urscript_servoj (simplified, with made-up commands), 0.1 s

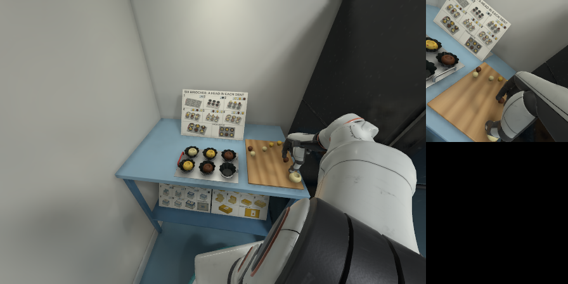R joints 53 -17 124 17 57 -72, 402 -271 966, 1 1 -100, 98 -21 1, 40, tips 21 24 176, 21 109 177, 9 62 105, -14 57 94, -31 55 84. Torso joints 363. Base. Head -10 39. Camera 24 141 1441, 76 -14 -63, -17 -98 0
servoj([0.9185, -0.3031, 2.1566, 0.2999, 0.9967, -1.2529])
rq_move(180)
set_thumb([0.021, 0.024, 0.176])
set_index([0.021, 0.109, 0.177])
set_middle([0.009, 0.062, 0.105])
set_ring([-0.014, 0.057, 0.094])
set_little([-0.031, 0.055, 0.084])
set_torso([0.363])
set_base([0.000, 0.000, 0.0000])
set_head([-0.1749, 0.6815])

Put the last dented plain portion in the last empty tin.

servoj([0.9964, -0.2826, 2.1417, 0.2924, 0.9938, -1.2608])
rq_move(179)
set_little([-0.030, 0.055, 0.084])
